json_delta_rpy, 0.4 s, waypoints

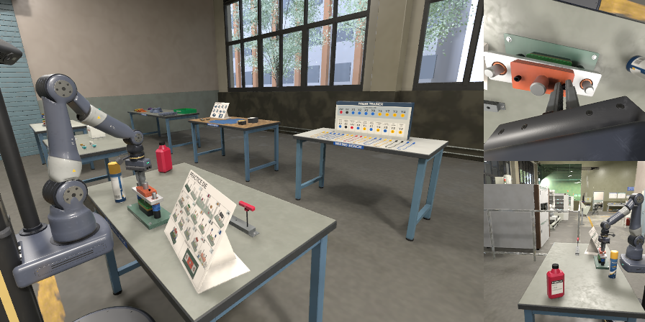R 363 84 148, 2 0 -100, -47 88 -1, 8. Base. Camera -31 -1090 580, 63 72 -29, 75 -67 -4

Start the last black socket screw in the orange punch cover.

{"arm": {"position": {"x": 0.0, "y": -0.6, "z": -2.1}, "rotation": {"roll": 1.0, "pitch": 0.8, "yaw": -49.6}, "grip": 0.00}}
